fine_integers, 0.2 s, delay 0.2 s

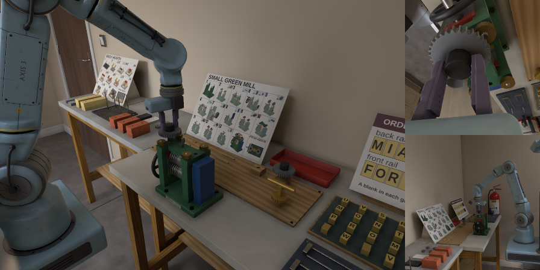R 450 -94 1069, 1 1 -100, 97 -24 0, 29. Base. Camera 0 -670 1369, 64 64 -42, 71 -71 -1
44977,-9400,106897,-24710,-19370,-133,2892,0,0,0

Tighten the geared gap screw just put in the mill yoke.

44258,-10185,106887,-30430,-7258,-54,1924,6,7,0
